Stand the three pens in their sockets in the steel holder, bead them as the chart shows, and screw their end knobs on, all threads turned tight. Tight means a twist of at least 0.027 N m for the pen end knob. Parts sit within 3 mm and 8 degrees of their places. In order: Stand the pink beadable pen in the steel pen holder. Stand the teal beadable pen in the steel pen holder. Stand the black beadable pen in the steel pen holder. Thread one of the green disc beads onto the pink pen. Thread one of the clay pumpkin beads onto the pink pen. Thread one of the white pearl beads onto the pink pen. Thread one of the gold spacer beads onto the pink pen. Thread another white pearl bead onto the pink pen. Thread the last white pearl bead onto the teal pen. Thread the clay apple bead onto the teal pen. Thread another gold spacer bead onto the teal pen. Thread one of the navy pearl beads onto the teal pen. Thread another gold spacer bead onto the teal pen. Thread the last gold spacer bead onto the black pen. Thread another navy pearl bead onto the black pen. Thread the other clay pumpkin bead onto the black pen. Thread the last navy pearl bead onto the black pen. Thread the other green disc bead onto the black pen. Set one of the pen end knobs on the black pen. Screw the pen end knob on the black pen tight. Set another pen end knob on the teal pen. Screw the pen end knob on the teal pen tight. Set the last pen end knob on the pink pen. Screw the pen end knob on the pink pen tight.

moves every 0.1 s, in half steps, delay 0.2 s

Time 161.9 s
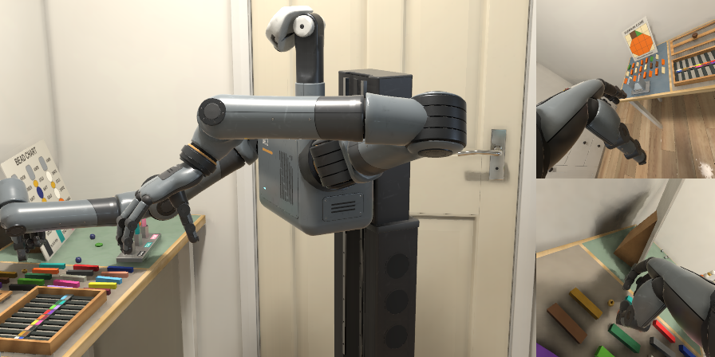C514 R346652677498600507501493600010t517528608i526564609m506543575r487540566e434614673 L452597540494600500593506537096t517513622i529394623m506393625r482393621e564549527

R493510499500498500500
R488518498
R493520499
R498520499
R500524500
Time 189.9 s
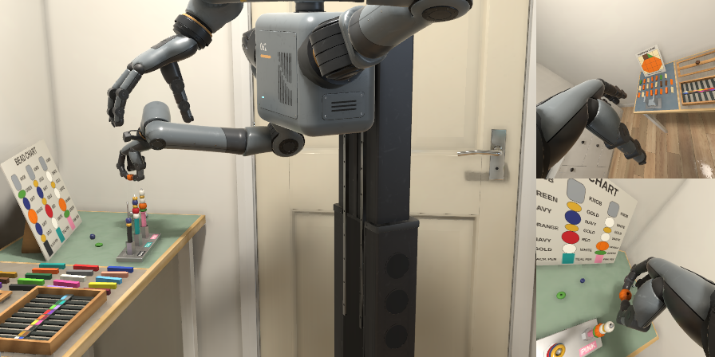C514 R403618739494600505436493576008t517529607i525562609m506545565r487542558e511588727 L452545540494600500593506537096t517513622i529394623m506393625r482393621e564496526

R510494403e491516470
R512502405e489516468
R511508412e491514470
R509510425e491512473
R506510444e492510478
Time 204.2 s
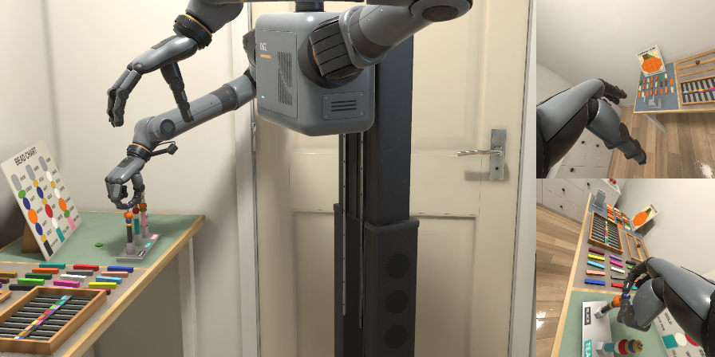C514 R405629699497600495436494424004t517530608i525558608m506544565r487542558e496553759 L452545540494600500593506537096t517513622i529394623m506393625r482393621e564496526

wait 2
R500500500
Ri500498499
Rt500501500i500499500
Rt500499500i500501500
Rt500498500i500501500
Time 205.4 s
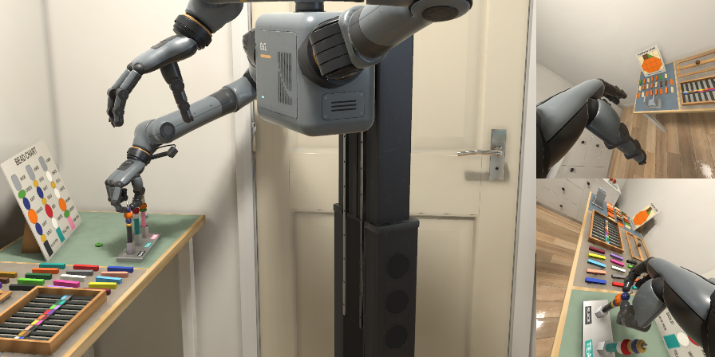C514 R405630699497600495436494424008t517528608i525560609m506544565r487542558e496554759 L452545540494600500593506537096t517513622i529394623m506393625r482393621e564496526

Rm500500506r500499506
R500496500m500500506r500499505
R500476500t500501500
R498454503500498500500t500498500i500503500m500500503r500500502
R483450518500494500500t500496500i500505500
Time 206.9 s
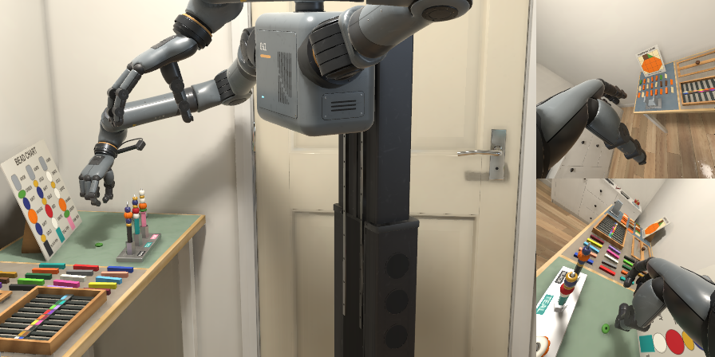C514 R384632718499600493464493407017t517523608i526570609m506544575r487540567e473558752 L452545540494600500593506537096t517513622i529394623m506393625r482393621e564496526

R481566518503484500500
R487548513502490501500
R494530508502494501500
R498514506 L502498501
R499504504
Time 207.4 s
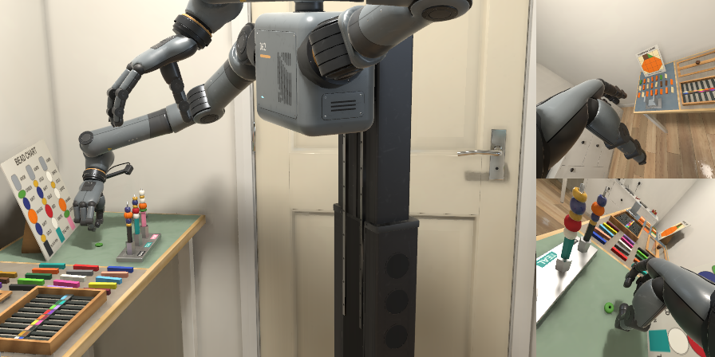C514 R377651724500600493481494402017t517523608i526570609m506544575r487540567e456567736 L452545540494600500593506537096t517513622i529394623m506393625r482393621e565496526

hold
hold
R504516501
R507530501
R507534501
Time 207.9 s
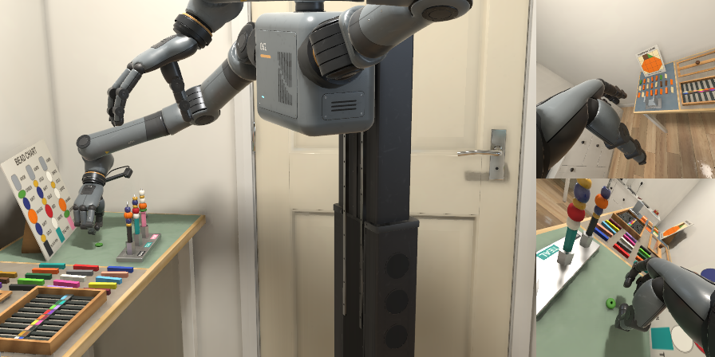C514 R377652724500600494482494402017t517523608i526570609m506544575r487540567e454567734 L452545540494600500593506537096t517513622i529394623m506393625r482393621e564496526

R503532502
R501528498
R501520498
R501512498501500498500 L501500498
R500506500
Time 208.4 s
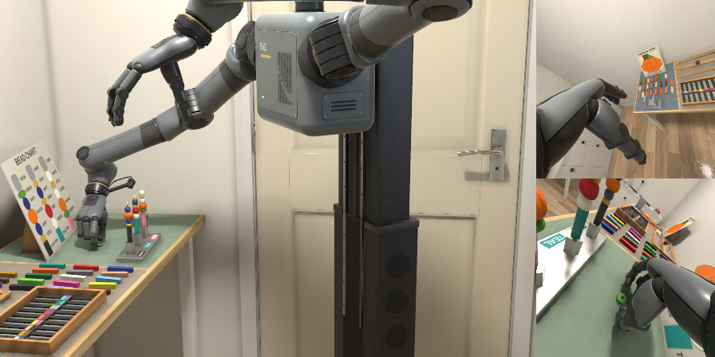C514 R378661724500600494482494402017t517523608i526570609m506544575r487540567e449568727 L452545540494600500593506537096t517513622i529394623m506393625r482393621e564496526

hold
hold
Rt501503500i500497500
Rt500505500i499495500
hold
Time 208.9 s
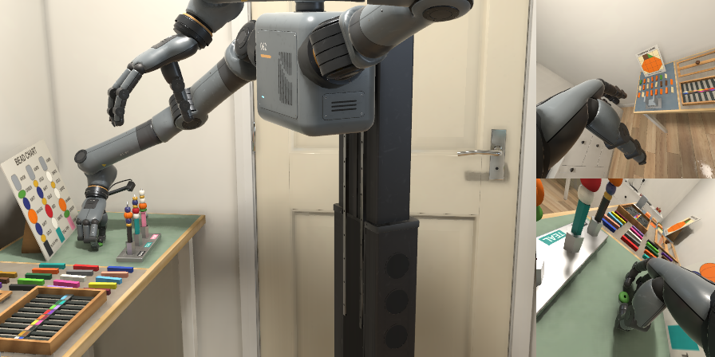C514 R379662724501600495482495402017t517523608i526570609m506544575r487540567e447568724 L453545540494600500593506537096t517513622i529394623m506393625r482393621e564496526

Ri499495500
Rt500502500i499495500
Ri499495500
Rt500502500i499495500
Rt500499500i500499499
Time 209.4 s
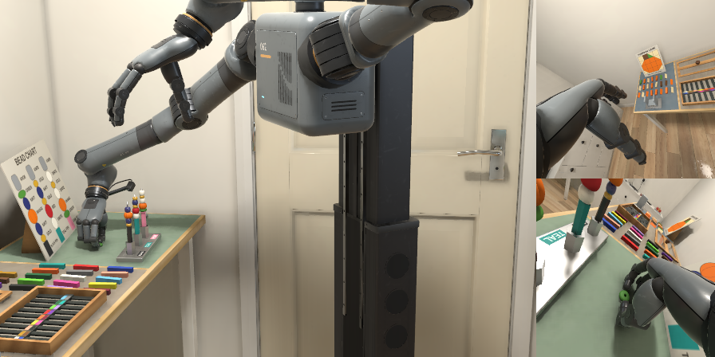C514 R379662724501600495482495402009t517528607i525563609m506544575r487540567e447568724 L452545540494600500593506537096t517513622i529394623m506393625r482393621e564496526

Rt501502499i500498498m500500498r500500498
Ri500498498m500500497r500500497
Rt501504499i500496499
Rm500500497r500500497
R502500501m500500497r500500497 L499500502
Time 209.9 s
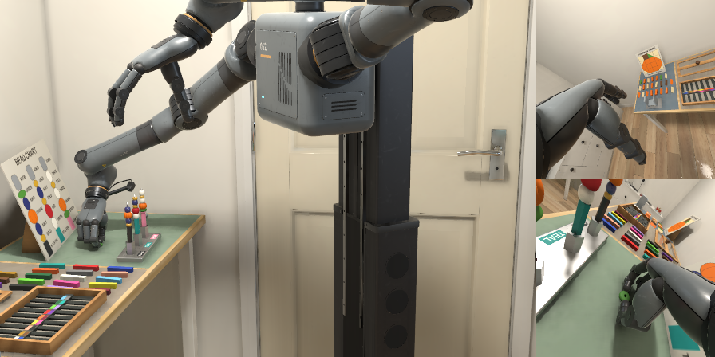C514 R379663724501600495482495402007t517528607i525561608m506544573r487540565e447568724 L452545540494600500593506537096t517513622i529394623m506393625r482393621e565496526

Rm500500497
Rm500500497r500500497
R499500502
R499492502m500500497r500501498
R500480500
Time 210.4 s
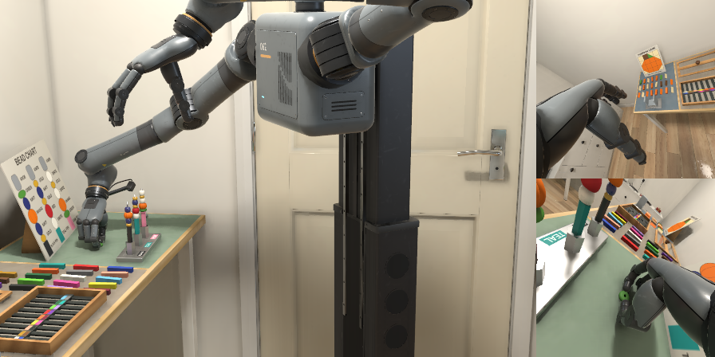C514 R379662724501600494482495402007t517529607i525561609m506544569r487540561e447568724 L452545540494600500593506537096t517513622i529394623m506393625r482393621e564496526

R503462500
R507446495m500501499r500501499
R514430486e556480570
R520418478
R526414470 L501500498
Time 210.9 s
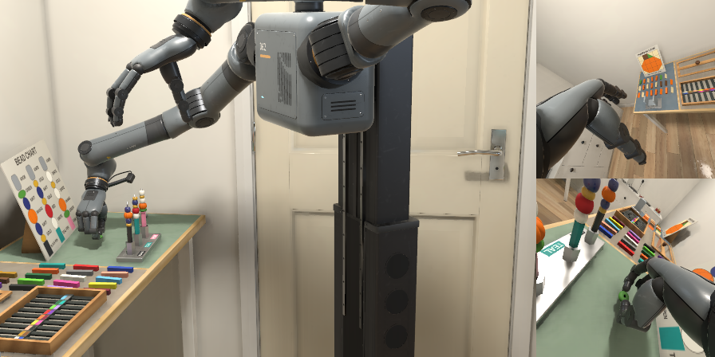C514 R379655724501600495482495402007t517529607i525560609m506544566r487541559e456568734 L452545540494600500593506537096t517513622i529394623m506393625r482393621e564496526

R529416467
R533422462
R539426457
R546434452
R550444447e535458530
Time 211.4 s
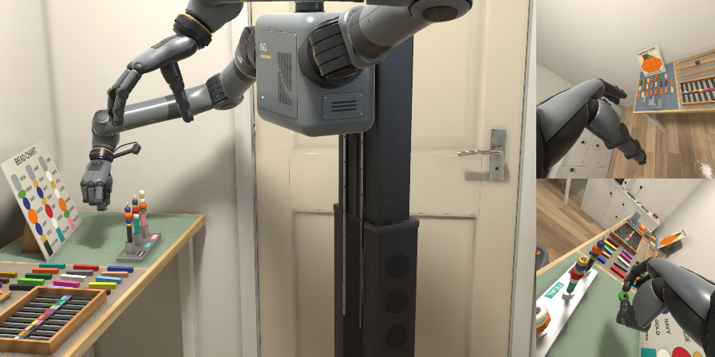C514 R386632716500600495482495402007t517529607i525560609m506545565r487542558e471558751 L452545540494600500593506537096t517513622i529394623m506393625r482393621e564496526

R552460444
R551476446
R542490454
R529496470
R514500486
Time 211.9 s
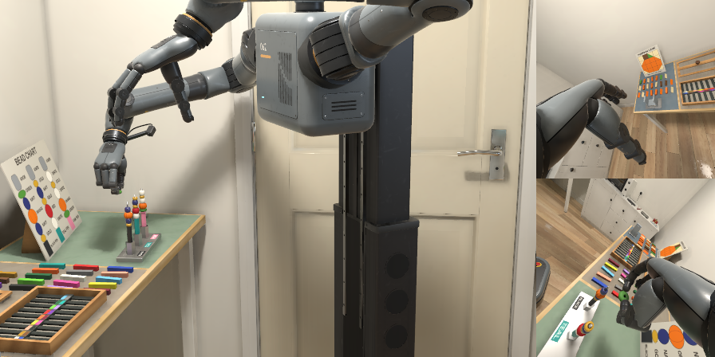C514 R400619701500600495482495402007t517529607i525560609m506545565r487542558e481548758 L452545540494600500593506537096t517513622i529394623m506393625r482393621e564496526

hold
R500500500
hold
R502502501 L500500500
R506508505
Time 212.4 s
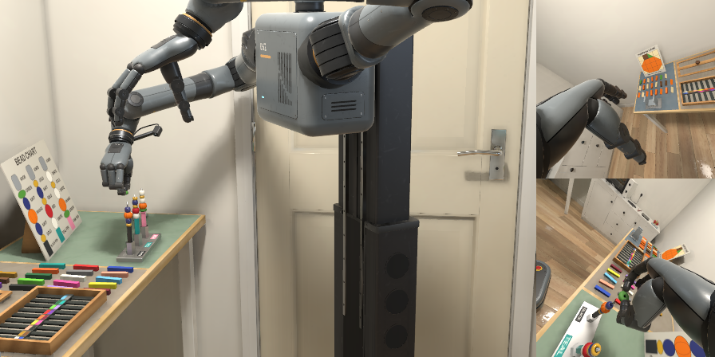C514 R404618697500600494482494402007t517529607i525560609m506545565r487542558e483548759 L452545540494600500593506537096t517513622i529394623m506393625r482393621e564496526

R508516509
R505520507
R504520501 L500500500
R500514497
R498510496
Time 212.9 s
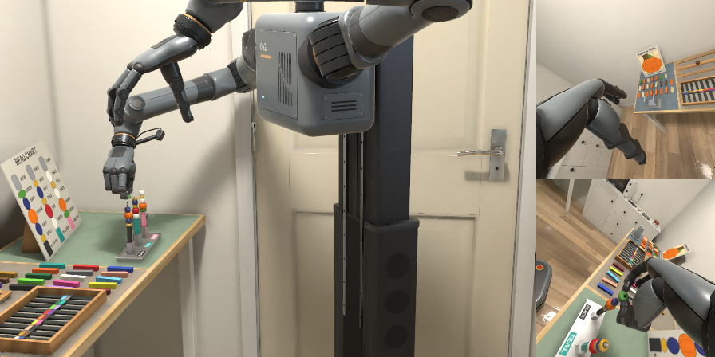C514 R405622698500600494482494402007t517529607i525560609m506545565r487542558e484549759 L452545540494600500593506537096t517513622i529394623m506393625r482393621e564496526

R497510498 L501500498
R500512500
R500512500
R500514500
hold
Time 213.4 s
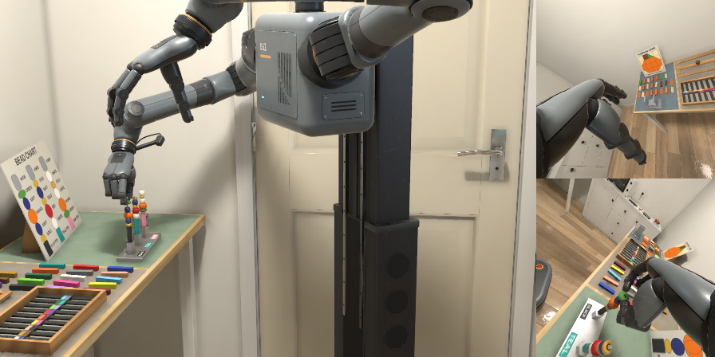C514 R405625698500600494482494402007t517529607i525560609m506545565r487542558e483551758 L452545540494600500593506537096t517513622i529394623m506393625r482393621e564496526

hold
R500500500
hold
Rt499502499
hold
Rt500501499i500498499
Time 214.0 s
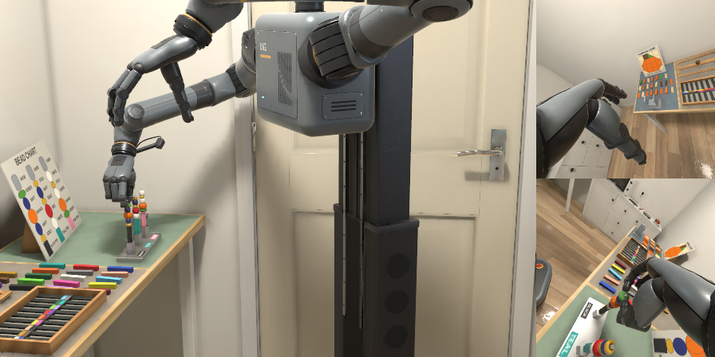C514 R405627698500600494482494402007t517529607i525560609m506545565r487542558e483552758 L452545540494600500593506537096t517513622i529394623m506393625r482393621e565496526

Rt501500500i500500501
Rt501499500i500501500
Rt500498500i500502500
Rt500497500i500503499
Rt500494501i501507500m500499502r500499502
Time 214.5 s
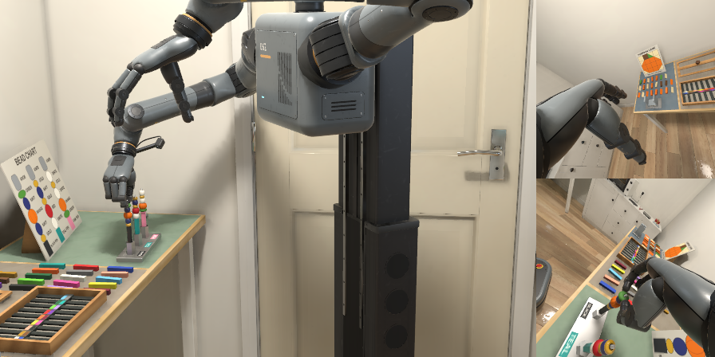C514 R405627698500600494482494402007t517529607i525561610m506545565r487542558e483552758 L452545540494600500593506537096t517513622i529394623m506393625r482393621e565496526

Rt500497500m500499505r500499505
Rm500499507r500499505
Rm500500506r500499505
Rm500500505r500500504
R500486503500502500500t500501500i500499499r500500503
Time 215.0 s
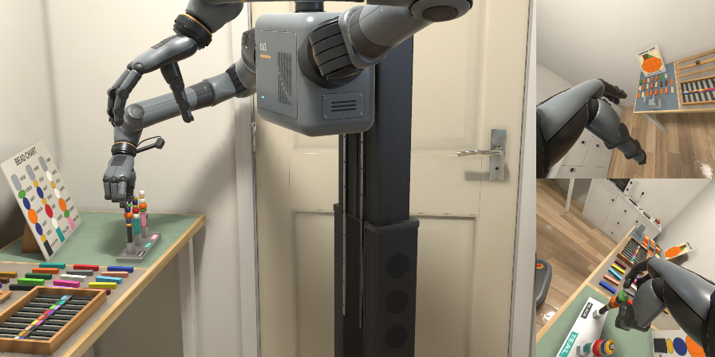C514 R405627698500600494482494402015t517524607i526568609m506544571r487541563e483552758 L452545540494600500593506537096t517513622i529394623m506393625r482393621e564496526

R497464508500506500500r500500502
R494458531500514500500i500499500e519468515 L499500502
R490470564500526500500e533470516 L500500500
R486484581500534500500e541482512
R484498584500536500500e538492507
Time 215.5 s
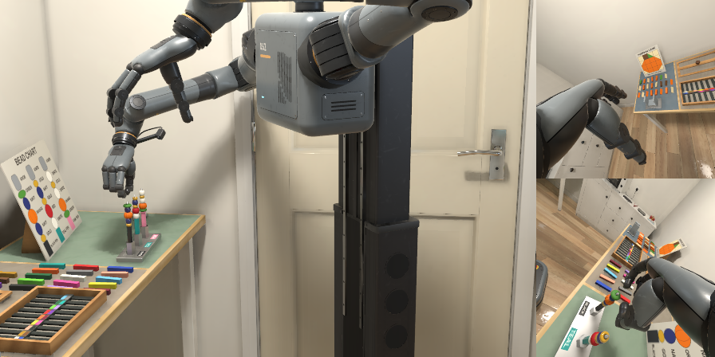C514 R404620703499600494474494404014t517525607i526567609m506544575r487540567e485548760 L452545540494600500593506537096t517513622i529394623m506393625r482393621e564496526

R484506582500536500500e532496505
R483510576500536500500e526498503 L500500500
R481512575500536500500e522500502
R483514576502536501500
R486518576502536501500
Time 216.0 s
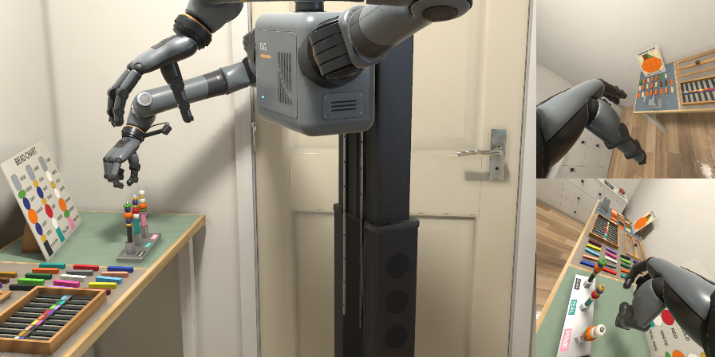C514 R399620725497600494443494418014t517525607i526567609m506544575r487540567e495545762 L452545540494600500593506537096t517513622i529394623m506393625r482393621e564496526

R486520576500536500500
R487524577500536500500
R487528577502536501500e501506498
R489532578502536501500e498504499
R490536577503536500500
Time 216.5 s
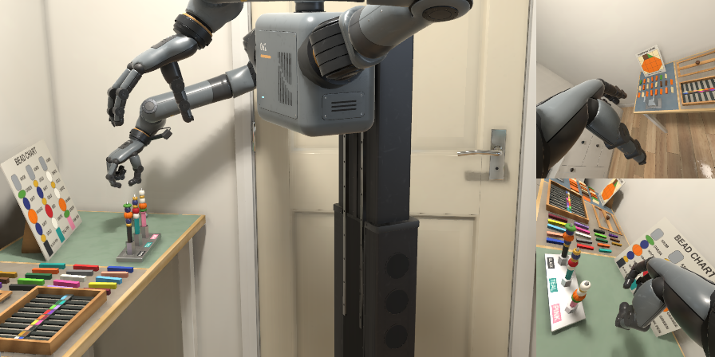C514 R395626747495600495418493443014t517525607i526567609m506544575r487540567e498547761 L452545540494600500593506537096t517513622i529394623m506393625r482393621e564496526

R492540578501536498500
R495546577500536500500
R496552579502536501500
R497558577502534501500
R501558570502532501500
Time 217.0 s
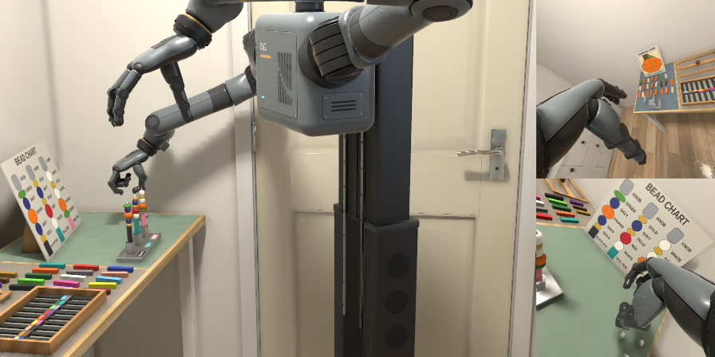C514 R393637769495600497404494474014t517525607i526567609m506544575r487540567e497551760 L452545540494600500593506537096t517513622i529394623m506393625r482393621e564496526

R502552558502526501500
R502542542503518500500
R502530527503512500500
R500516516502506501500
hold
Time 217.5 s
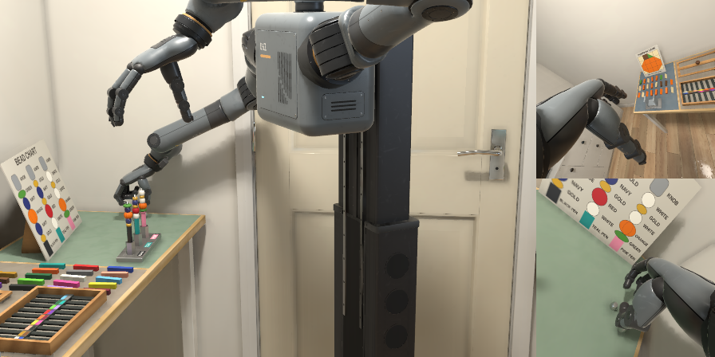C514 R394651785494600499400494498014t517525607i526567609m506544575r487540567e491560755 L452545540494600500593506537096t517513622i529394623m506393625r482393621e564496526

hold
hold
hold
R501514496
R502530494
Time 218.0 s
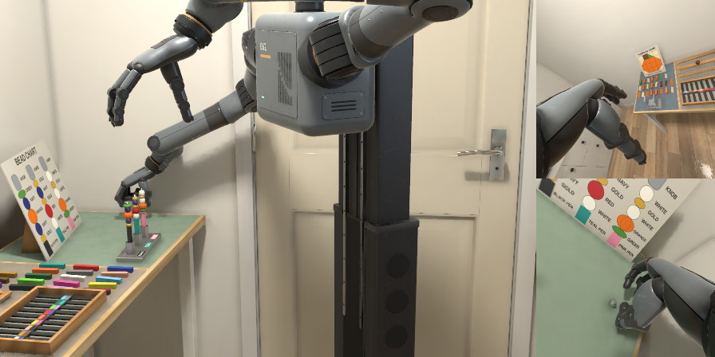C514 R394652786493600499400493500014t517525607i526567609m506544575r487540567e490562754 L452545540494600500593506537096t517513622i529394623m506393625r482393621e564496526

R502536497
R500532497 L499500502
R500526497
R501518498 L500500500
R501512498
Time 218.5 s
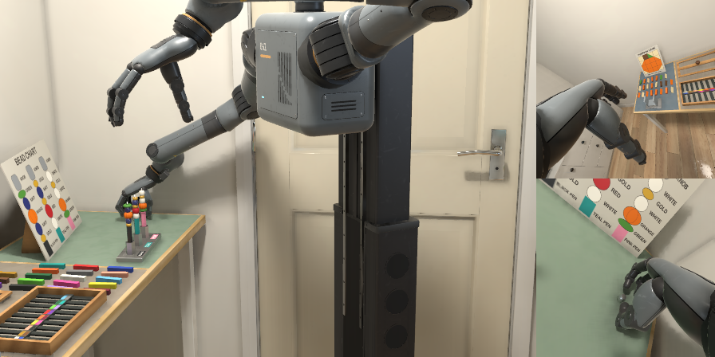C514 R394660785493600499400493500014t517525607i526567609m506544575r487540567e488566751 L452545540494600500593506537096t517513622i529394623m506393625r482393621e564496526

R502506501
hold
R500502500
Rt500502501i500497500
Rt500504501i499495500
R498502499t500504500i499495499 L500500500
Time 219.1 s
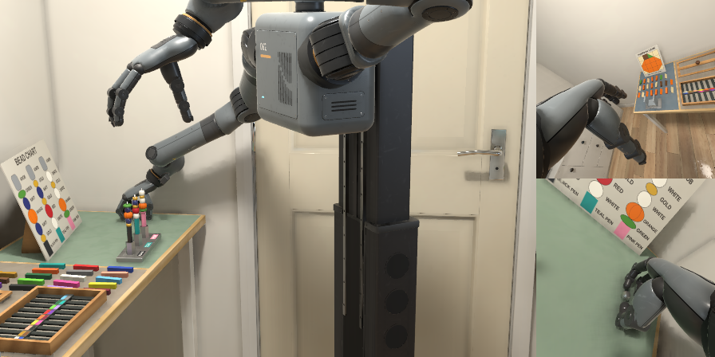C514 R394662785493600499400493500014t517525607i526567609m506544575r487540567e486568749 L452545540494600500593506537096t517513622i529394623m506393625r482393621e564496526

Rt500504500i499495500 L500500500
Ri499495500
Rt500502500i499495500
Rt500502500i499495500
Rt500499500i500499499
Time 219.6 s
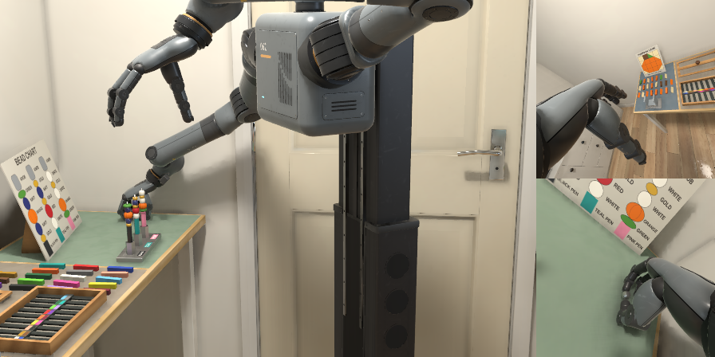C514 R394662785494600499400494500005t517530607i525559609m506544575r487540567e486568749 L452545540494600500593506537096t517513622i529394623m506393625r482393621e564496526

Rt501502499i500497498m500500498r500500498
Rt501504498i500496497m500500497r500500497
hold
Rt501506499i500495498m500500497r500500497
Rm500500497r500500497
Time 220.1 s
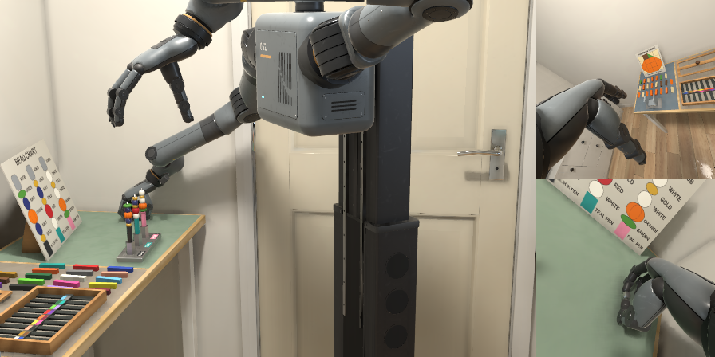C514 R394662785494600499400494500004t517530607i525557608m506544572r487540565e486568749 L452545540494600500593506537096t517513622i529394623m506393625r482393621e564496526

R500500500m500500497
Ri500495498m500500497r500500497 L499500502
R500498500
R500490503t501505498m500500497r500500497
R500476500
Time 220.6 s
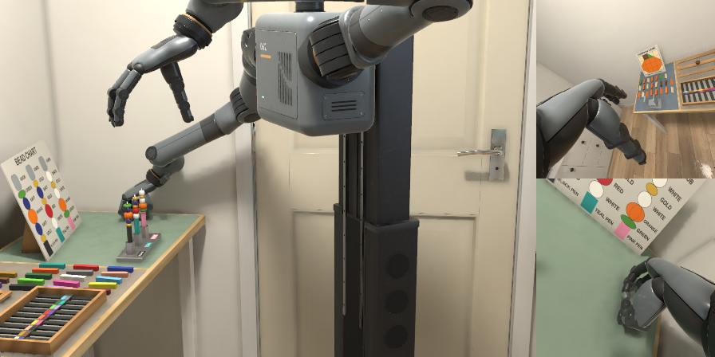C514 R394662785493600499400493500003t517531607i525557609m506544568r487540560e486568749 L452545540494600500593506537096t517513622i529394623m506393625r482393621e564496526

R501456486500494500500m500500497r500501498e524466527
R501442467500486500500
R501432450500480500500
R503426436500474500500m500501499r500501499
R504428424500470500500 L501500498
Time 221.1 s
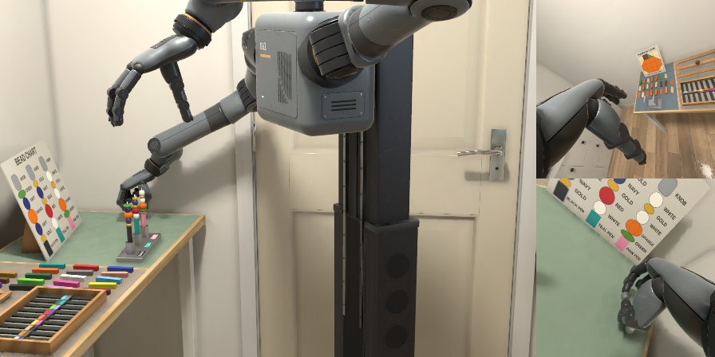C514 R394653782493600499400493495003t517531607i525557609m506544565r487541558e491562754 L452545540494600500593506537096t517513622i529394623m506393625r482393621e564496526

R505432420498468499500
R506436418498468499500
R506440415498466499500
R510444411498466499500e507468511
R511450409498466499500e505468509
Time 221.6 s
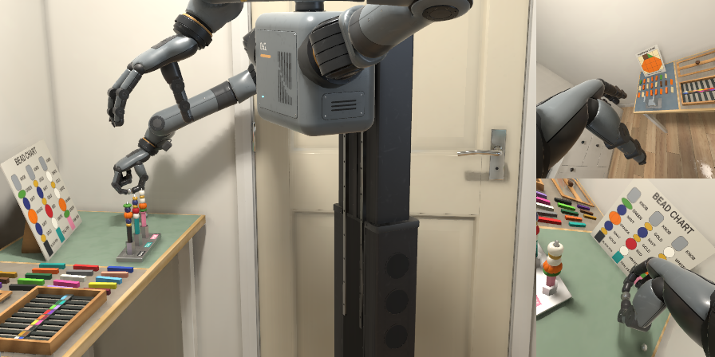C514 R396633759494600498407494465004t517531607i525557609m506545564r487542557e499549761 L452545540494600500593506537096t517513622i529394623m506393625r482393621e564496526

R513454410498466499500e501480506
R514458409497466500500e499482504
R515466404499466502500
R514472402500466500500 L499500502
R514482402498466499500
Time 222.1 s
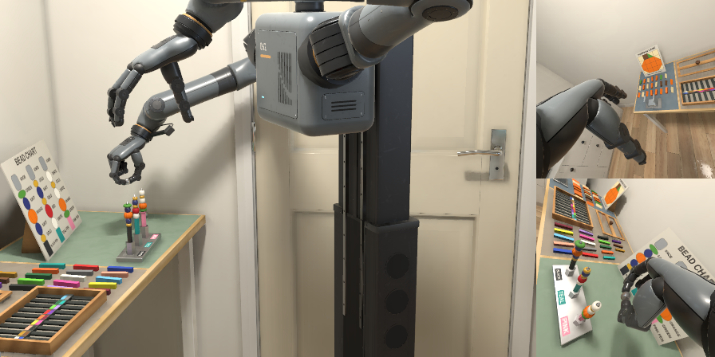C514 R399620733495600496423494437004t517531607i525557609m506545564r487542557e501541763 L452545540494600500593506537096t517513622i529394623m506393625r482393621e564496526

R513490400498468499500
R510500403498474499500e460494499 L501500498
R510506413500478500500 L501500498
R508508435499484502500
R505508458497490500500 L499500502
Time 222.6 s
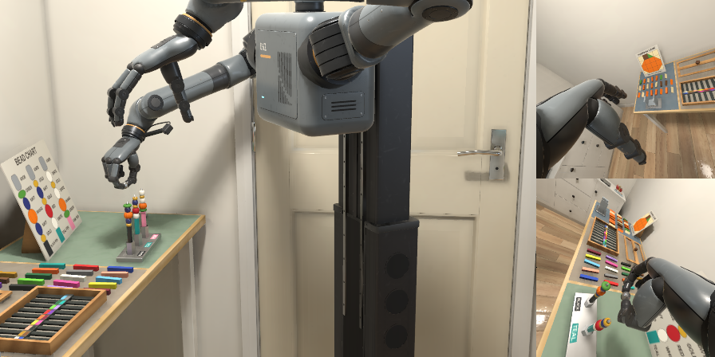C514 R403617706497600495444495417004t517531607i525557609m506545564r487542557e493539763 L452545540494600500593506537096t517513622i529394623m506393625r482393621e564496526

R502506481498494499500
R501502496
hold
hold
R509506502
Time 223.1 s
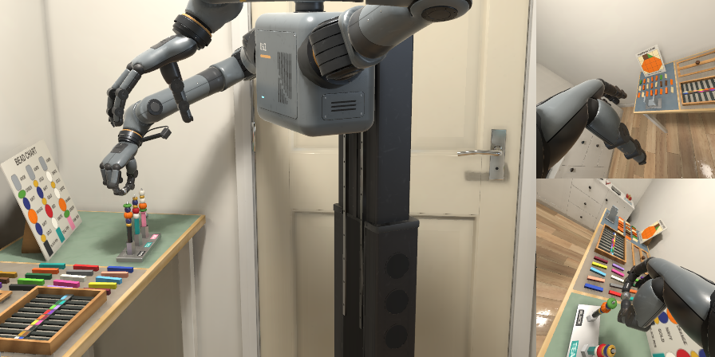C514 R403619698498600494450494414004t517531607i525557609m506545564r487542557e488540762 L452545540494600500593506537096t517513622i529394623m506393625r482393621e564496526

R514514501 L501500498
R513518500
R507516501
R500514500
R496510499
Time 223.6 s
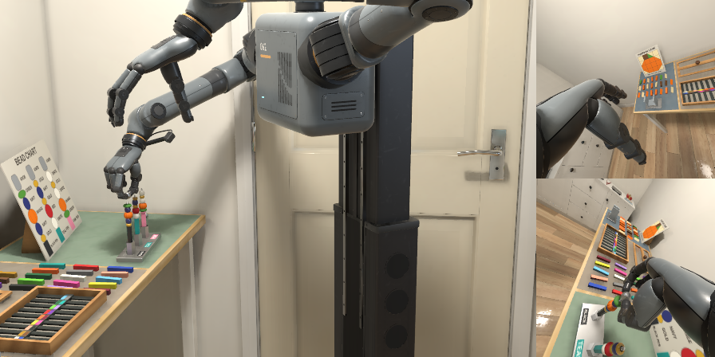C514 R406622698498600494450494414004t517531607i525557609m506545564r487542557e489541762 L452545540494600500593506537096t517513622i529394623m506393625r482393621e564496526

R497506498
R498504499
hold
hold
hold
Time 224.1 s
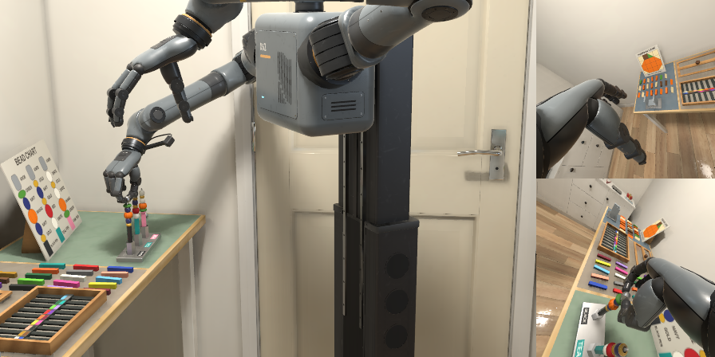C514 R405624698498600494450494414004t517531607i525557609m506545564r487542557e489543762 L452545540494600500593506537096t517513622i529394623m506393625r482393621e564496526

R502502501502528501500
R503502502500556500500e555530498
R506500502499568502500
R502498504500576503500
R502498504502580501500
R500500503500592500500
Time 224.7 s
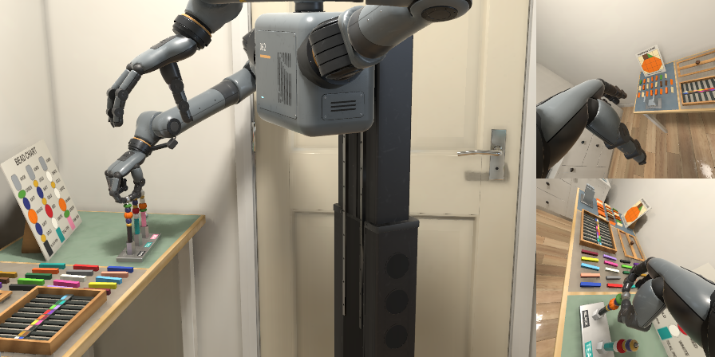C514 R406624698496600495424494435003t516531607i525557609m506545564r487542557e499551760 L452545540494600500593506537096t517513622i529394623m506393625r482393621e564496526

R500500500502604501500
R501500498503612500500
R504500498503614500500
R504500498502612501500e467570369
R504500498503610500500e438546407
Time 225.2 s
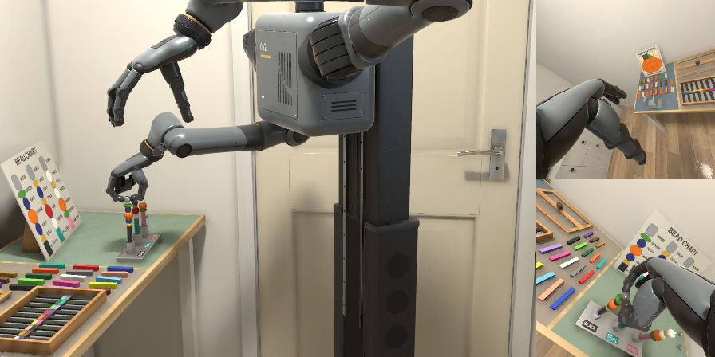C514 R406624699494600499401494509004t516531607i525557609m506545564r487542557e516585730 L452545540494600500593506537096t517513622i529394623m506393625r482393621e564496526

R502500497501598498500e421526448
R501500498503580500500t502504499r500501500e429518454
R502498501503548500500t501502499i500498499
R503498500501518498500t500499500i500501500r500499500
Rt500499500r500499500
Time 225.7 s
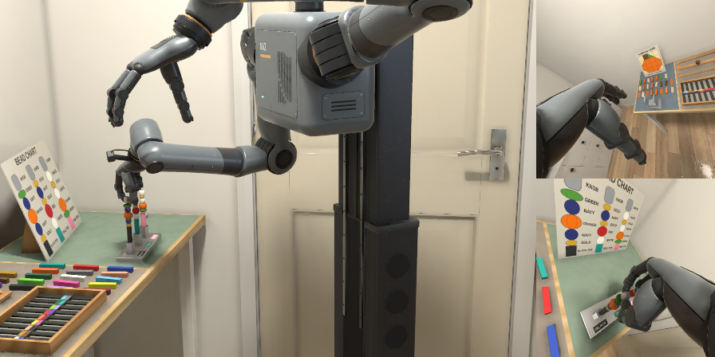C514 R407624699495600505458493591004t516531607i525557609m506545564r487542557e502596707 L452545540494600500593506537096t517513622i529394623m506393625r482393621e564496526

Rt500498500i500502500 L502498501
Rt500497500i500502500
Rt500495501i501506500m500500501r500500501
Rt501497500m500499505r500499505
Rt501501500m500498507r500498506
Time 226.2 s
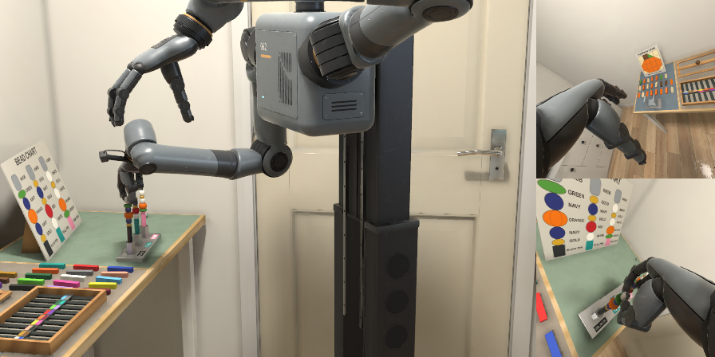C514 R408624699496600506465493594007t516528608i525560609m506545564r487542557e500597705 L452545540494600500593506537096t517513622i529394623m506393625r482393621e564496526

Rm500499507r500498506
R500500500500498500500m500500506r500500505 L501500498
R499502502500474500500m500501504r500500504
R499502502500446500500 L500500500
R499502504500420500500m500500502e550466591 L500500503
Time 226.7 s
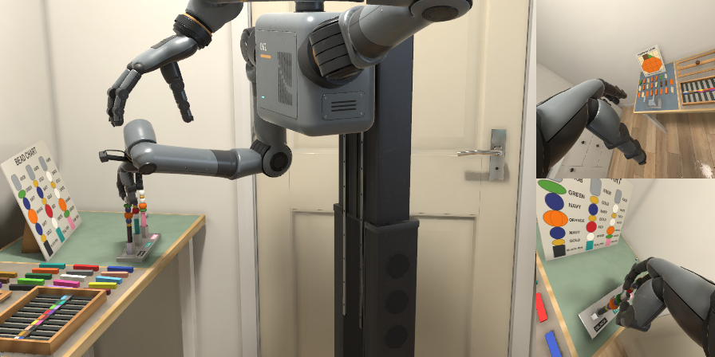C514 R408624699496600506465493593010t517527608i526565609m506543572r487540564e500597705 L452545540494600500593506537096t517513622i529394623m506393625r482393621e564496526

R499500504500404500500m500500501
R498500503497398500500e545434617
R496500499497396500500
R495498496497394500500
R495498496497396500500e479384616 L500500497
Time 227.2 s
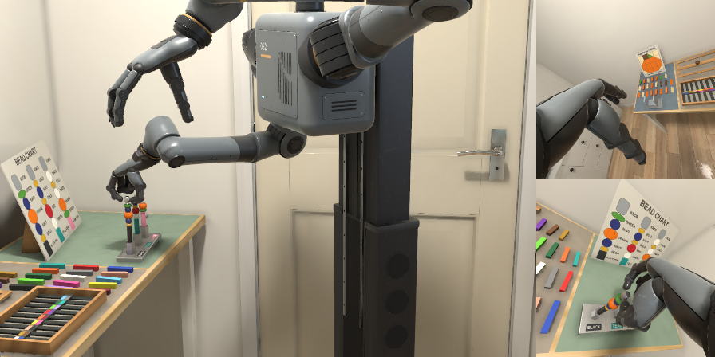C514 R407624700494600503411493544010t517528608i526565609m506544575r487540566e512587729 L452545540494600500593506537096t517513622i529394623m506393625r482393621e564496526

R497498498497404500500
R498498499497412500500
R498500499497426500500e420374562
R497498498497444500500e429398535
R498498496498454499500
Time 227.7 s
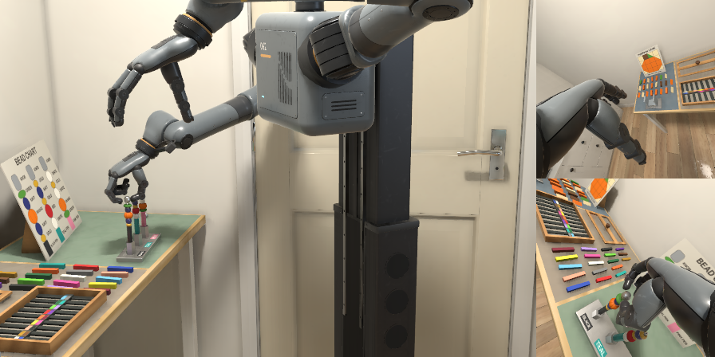C514 R406624699495600497411494454010t517528608i526565609m506544575r487540566e503555758 L452545540494600500593506537096t517513622i529394623m506393625r482393621e564496526

R500498497500458500500
R499500502500460500500e421414493
R498500503500458500500e456476491
R500498500500450500500e498544496 L499498502
R502498497498440499500
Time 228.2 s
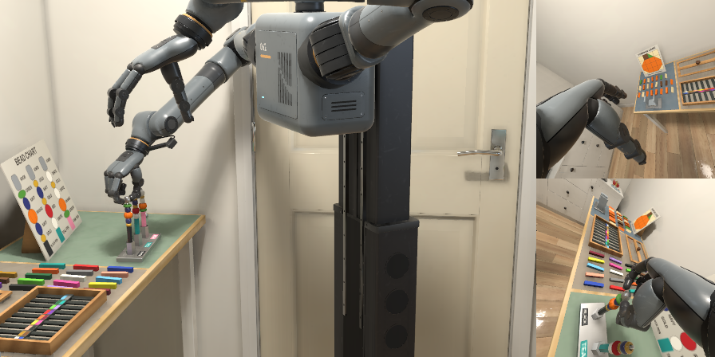C514 R405624698496600495438494421010t517528608i526565609m506544575r487540566e481528762 L452545540494600500593506537096t517513622i529394623m506393625r482393621e565496526

R502498497500434497500 L500500503
R502498494500420497500
R501500493500404497500
R502502491501396498500 L500500497
R503500492501394498500
